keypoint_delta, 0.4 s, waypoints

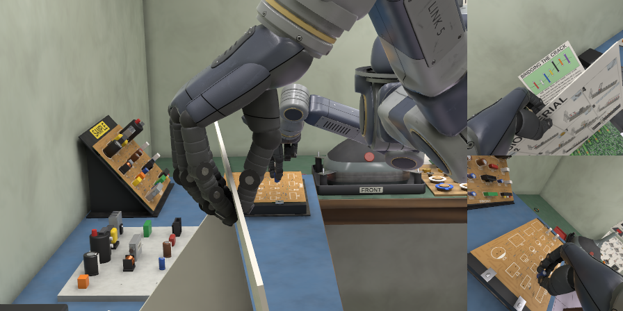R 96 435 1670, -2 100 8, -13 -8 99, 2, tips 14 37 124, 25 54 126, 6 54 125, -11 43 56, -22 42 51. L -5 154 520, 6 99 8, 100 -5 -7, 0, tips 16 -39 123, 21 -52 125, 5 -50 124, -12 -48 122, -28 -50 109. Base. Camera 531, -1 22 97, 100 3 0

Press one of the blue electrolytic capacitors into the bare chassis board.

R533518554503499505516500495t505515495i496487495m500494497r500500500l500500500 L500499500t502466482i498524486m500508495r500504498l500500500 B500500500
